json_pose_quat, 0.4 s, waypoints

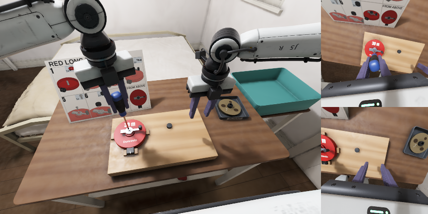R 426 -199 947, 0 0 -100, 1 -100 0, 48. L 440 81 1019, 0 0 -100, 34 -94 0, 29. Base. Head -8 50. Camera 146 -11 1346, 64 -9 -77, -14 -99 0
{"right": {"position": [0.426, -0.199, 0.947], "rotation": [0.000, 1.000, 0.007, 0.000], "gripper": 0.048}, "left": {"position": [0.440, 0.081, 1.019], "rotation": [0.000, 0.985, 0.175, 0.000], "gripper": 0.029}, "base": [0.000, 0.000, 0.000], "head": [-0.140, 0.872]}

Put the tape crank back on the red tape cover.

{"left": {"position": [0.441, 0.082, 1.014], "rotation": [0.004, 0.938, 0.347, -0.001], "gripper": 0.021}}
